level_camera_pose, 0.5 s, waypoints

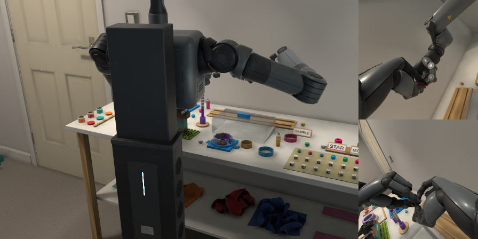R 280 491 1668, -85 52 9, 2 -14 99, 6, tips 17 29 108, 25 60 109, 6 44 65, -13 42 58. L 274 475 1663, 59 75 30, -72 66 -23, 0, tips 16 -36 123, 24 -54 125, 6 -44 64, -13 -41 58. Base. Camera 725, -1 38 93, 100 3 0
R570623667415552509502486599006t500500500i500500500m500500500r500500500 L568619666559575530428566477000t500500500i500500500m500500500r500500500 B500500500

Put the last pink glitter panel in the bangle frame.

R570623667415552509502486599011t500497500i500504500m500500503r500500502 Lt502491497i499510496m500500499r500499499
